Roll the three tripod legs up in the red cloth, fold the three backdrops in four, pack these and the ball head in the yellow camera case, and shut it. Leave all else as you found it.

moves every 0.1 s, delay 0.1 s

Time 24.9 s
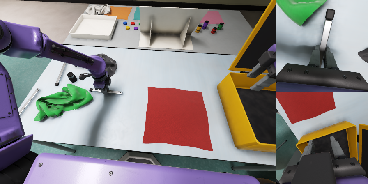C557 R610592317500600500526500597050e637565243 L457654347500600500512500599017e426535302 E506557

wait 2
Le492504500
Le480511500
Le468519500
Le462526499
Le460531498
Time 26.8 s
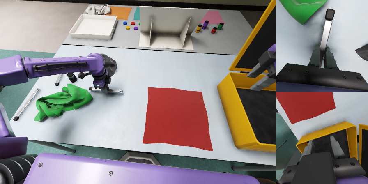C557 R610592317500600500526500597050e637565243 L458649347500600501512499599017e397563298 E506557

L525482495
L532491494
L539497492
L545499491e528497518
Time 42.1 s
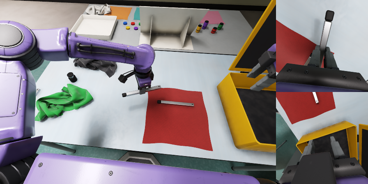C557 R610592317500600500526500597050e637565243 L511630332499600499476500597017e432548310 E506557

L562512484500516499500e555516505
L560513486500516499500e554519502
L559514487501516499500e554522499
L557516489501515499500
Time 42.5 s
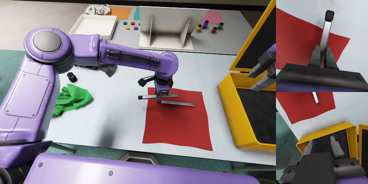C557 R610592317500600500526500597050e637565243 L531634326499600499495501600017e450553312 E506557

L554518491501514499500
L548523493501510499500
L540527495
L529525497
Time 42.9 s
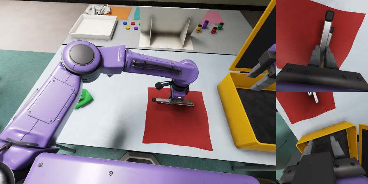C557 R610592317500600500526500597050e637565243 L548640323499600499510501600017e467560310 E506557

L520519499
hold
L504505501500500500500
hold
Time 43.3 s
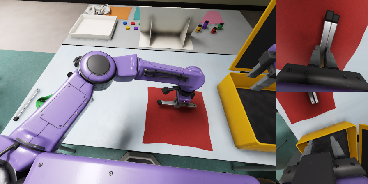C557 R610592317500600500526500597050e637565243 L555646322500600500511500599017e476566307 E506557

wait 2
L500500500
L500502500
L500504500
L500506500e499508501
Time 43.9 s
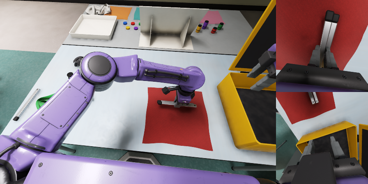C557 R610592317500600500526500597050e637565243 L555646323500600500511500599017e476566307 E506557

L500507500e498508501
L500507500e500505500
L500507500e501502499
Le501501499
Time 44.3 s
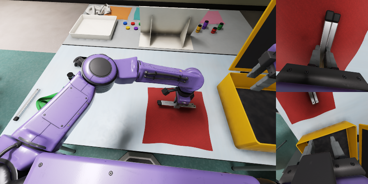C557 R610592317500600500526500597050e637565243 L555649323500600500511500599017e476569307 E506557

hold
hold
L499500500
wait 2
L500500500500500500511
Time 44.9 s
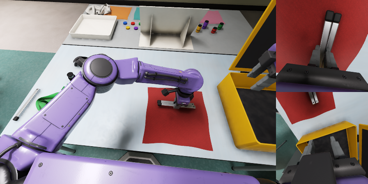C557 R610592317500600500526500597050e637565243 L555650323500600500511500599017e477569307 E506557

hold
hold
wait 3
L499494500500500500503
L499487500500500500510
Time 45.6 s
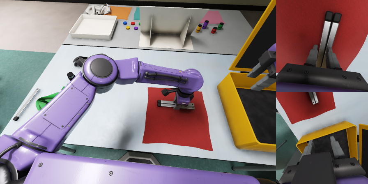C557 R610592317500600500526500597050e637565243 L555650323500600500511500599028e477569307 E506557

L498474500
L497465500500499500500e493482502
L493465500500497500500
L488472501500494500503
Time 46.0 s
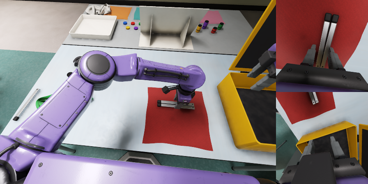C557 R610592317500600500526500597050e637565243 L555643323500600500510500599038e475565307 E506557

L481480501500490500500
L474484502500488500500
L467486502500487500500
L460487502500487500500e462479507
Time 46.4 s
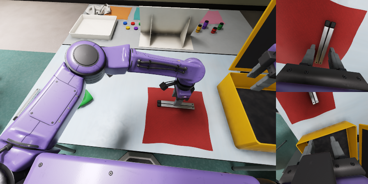C557 R610592317500600500526500597050e637565243 L550635323500600500501500600041e469558309 E506557

L452488502499487500500e455481507
L446489502499487500500e450481505
L441490503499487501500e445482502
L437491502499487501503e443483499
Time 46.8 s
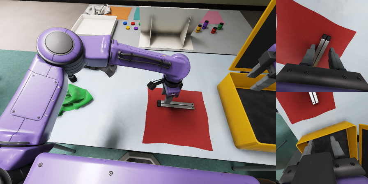C557 R610592317500600500526500597050e637565243 L535631324501600500487500599041e456552311 E506557

L433493503500487501500e439485495
L430493503500487501500e436486490
L427494503500488501500e434490486
L425495502499487501500
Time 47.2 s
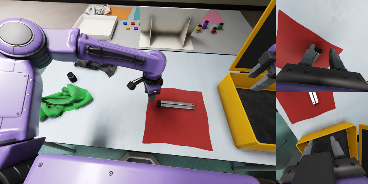C557 R610592317500600500526500597050e637565243 L515628325501600501473499596044e436546310 E506557

L424496502499487500500
L424496502499487500500e433500471
L425497503499487501500e436505468
L426498503499487501500e439509464
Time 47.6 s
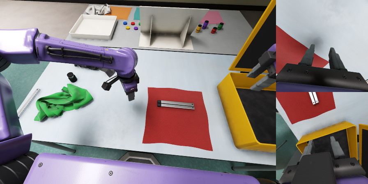C557 R610592317500600500526500597050e637565243 L491627326501600500459500591044e414544303 E506557

L427499503499487501500e443512461
L430499502500487501500e447515458
L433499501500487501500e453519458
L435500501500487501500e458522457
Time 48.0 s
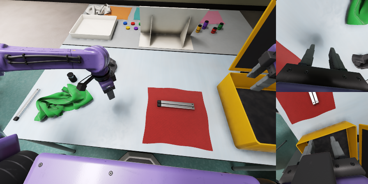C557 R610592317500600500526500597050e637565243 L467626327501600500446501584044e394548291 E506557

L437501501499487501500e462525457
L437501501499487501500e467529457
L436501501499487501500
L435501501500487501500
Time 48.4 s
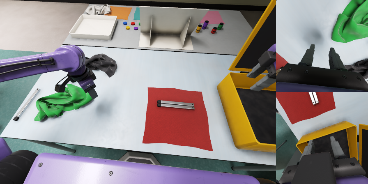C557 R610592317500600500526500597050e637565243 L449626327501600500436501577044e381556276 E506557

L434502500500487501500
L433503500500487501500
L433503500499487502500
L433503500499487502500
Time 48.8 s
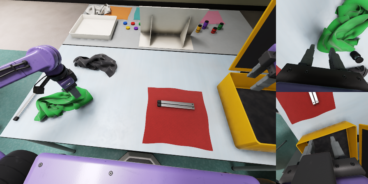C557 R610592317500600500526500597050e637565243 L426626327502600501424501565044e373569261 E506557

L433502499499487501500
L434503499499487501500
L435503499499487501500
L436503499500487501500
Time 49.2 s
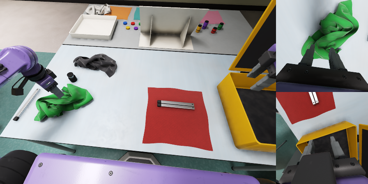C557 R610592317500600500526500597050e637565243 L405626327501600500415501553044e371581250 E506557

L437504499500487501500
L439504499500487501500
L441504499499487501500
L443505499499486501500
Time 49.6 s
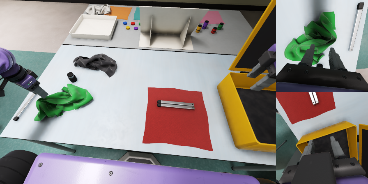C557 R610592317500600500526500597050e637565243 L385627327501600501409501541044e372586245 E506557

L446505499499486501500
L450506500500487501500
L454509500500489501500
L458515500500491501500
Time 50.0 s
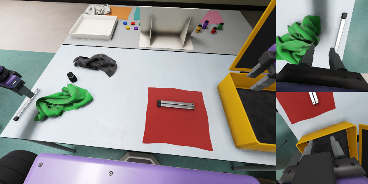C557 R610592317500600500526500597050e637565243 L368629327501600500404501526044e372587244 E506557

L464526500500494501500
L470534500
L479533500500498501500
L486525500e501504502
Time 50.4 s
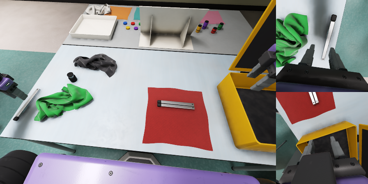C557 R610592317500600500526500597050e637565243 L355636327501600500402501518044e372586245 E506557

L492514500
hold
hold
hold
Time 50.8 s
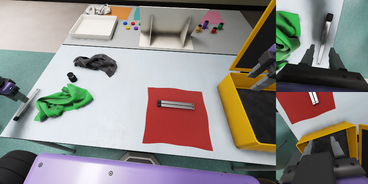C557 R610592317500600500526500597050e637565243 L352642327501600500402501517044e372587246 E506557

hold
L500505500500500500497
L500511500500500500491
L500520500
L500526501500500501497
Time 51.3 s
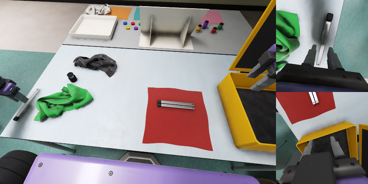C557 R610592317500600500526500597050e637565243 L352644327500600500402500517035e372588246 E506557

L500526500
L500521500
L501513500
hold
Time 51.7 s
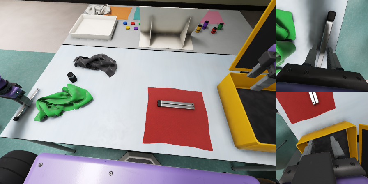C557 R610592317500600500526500597050e637565243 L352652327500600500402500517032e372587246 E506557

hold
hold
L500500500
hold
L500500500500500500468
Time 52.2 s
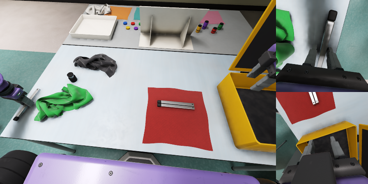C557 R610592317500600500526500597050e637565243 L352653327499600500402499517032e372587247 E506557

hold
hold
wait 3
L500494500
L500487500
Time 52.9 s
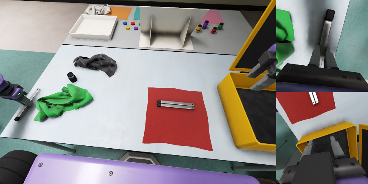C557 R610592317500600500526500597050e637565243 L352653327499600500402499517017e372587247 E506557

L501473500
L502462500500501500500
L506453501500502500500
L513451501500504500500e500499499
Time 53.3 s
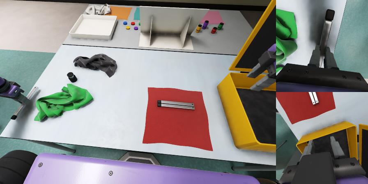C557 R610592317500600500526500597050e637565243 L352647327499600500402499517017e372587246 E506557

L527452501500506499500
L542455501499507499500
L554464501499509499500
L561474501499510499500
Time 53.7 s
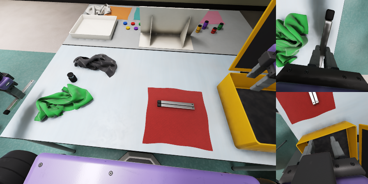C557 R610592317500600500526500597050e637565243 L359631328500600501403500523017e372587245 E506557

L562486500499512499500
L561494500499513499500
L561498500500514500500
L561500500500514499500
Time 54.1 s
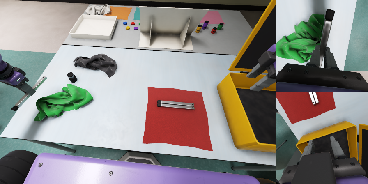C557 R610592317500600500526500597050e637565243 L378625328500600500406500534017e371585246 E506557

L563500499500515499500
L564500499500515499500
L565501498500515499500
L565501498500514499500
